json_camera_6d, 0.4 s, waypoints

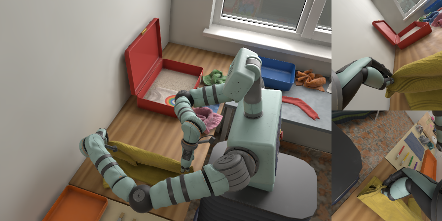R 91 231 1309, 8 47 88, -40 82 -40, 0, tips 13 36 102, 19 46 105, 3 46 104. L -261 137 1390, 6 51 86, 10 85 -52, 0, tips 15 -34 103, 19 -47 106, 6 -45 105. Base. Camera 1171, 4 -74 -67
{"right": {"position": [0.091, 0.231, 1.309], "rotation": [0.911, 0.321, -0.258, -0.404, 0.821, -0.403], "gripper": 0.000, "thumb": [0.013, 0.036, 0.102], "index": [0.019, 0.046, 0.105], "middle": [0.003, 0.046, 0.104]}, "left": {"position": [-0.261, 0.137, 1.390], "rotation": [0.994, -0.112, 0.000, 0.096, 0.850, -0.518], "gripper": 0.000, "thumb": [0.015, -0.034, 0.103], "index": [0.019, -0.047, 0.106], "middle": [0.006, -0.045, 0.105]}, "base": [0.000, 0.000, 0.000]}

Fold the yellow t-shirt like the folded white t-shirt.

{"right": {"position": [0.076, 0.275, 1.301], "rotation": [0.911, 0.327, -0.253, -0.405, 0.829, -0.387], "gripper": 0.000, "thumb": [0.017, 0.060, 0.089], "index": [0.016, 0.026, 0.095], "middle": [0.004, 0.039, 0.100]}, "left": {"position": [-0.275, 0.181, 1.382], "rotation": [0.993, -0.118, -0.008, 0.098, 0.859, -0.502], "gripper": 0.000, "thumb": [0.017, -0.062, 0.088], "index": [0.016, -0.025, 0.095], "middle": [0.004, -0.035, 0.100]}, "base": [0.000, 0.000, 0.000]}
